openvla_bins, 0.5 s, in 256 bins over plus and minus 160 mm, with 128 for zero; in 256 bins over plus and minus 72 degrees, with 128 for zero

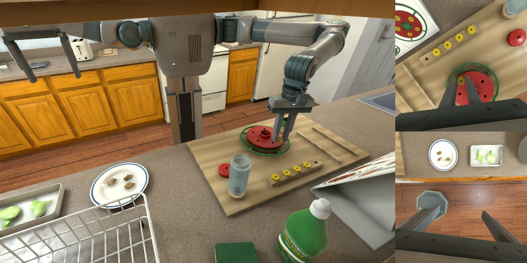R -481 -187 624, 3 80 59, -98 16 -16, 128. L 309 22 691, 3 81 59, -100 2 3, 24. Base. Camera 519, -3 -81 -59

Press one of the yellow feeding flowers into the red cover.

128 128 128 128 128 128 255 123 129 133 128 128 128 1 128 128 128
